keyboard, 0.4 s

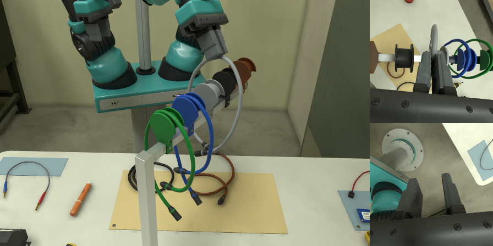R -243 386 1030, 14 99 -7, -47 0 -88, 32. L 65 300 709, 38 74 -55, -67 -19 -71, 7. Camera 758, 0 56 83, 100 -1 0

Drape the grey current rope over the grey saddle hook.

L> a19 f7 s20 x7
